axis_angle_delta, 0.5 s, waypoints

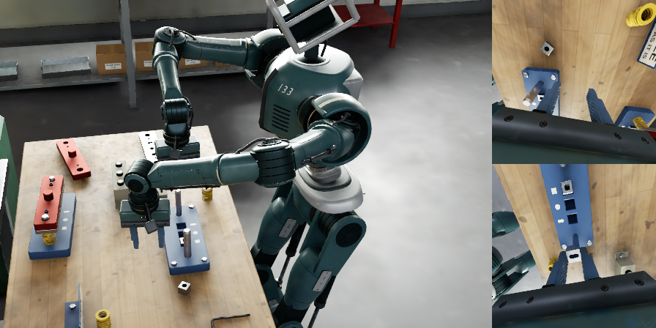R 403 32 152, -1 -1 -100, 100 -4 0, 24. L 528 240 133, -3 -9 -100, 97 -25 -1, 48. Base. Camera 703 1416 1154, -28 -78 -56, -95 32 2

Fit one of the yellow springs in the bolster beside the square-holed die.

right position: 1.2 4.2 -6.8; rotation: 0.06 -0.12 -0.99 3.2; gripper: 0.0
left position: 3.0 2.3 -0.1; rotation: -0.06 0.00 1.00 21.6
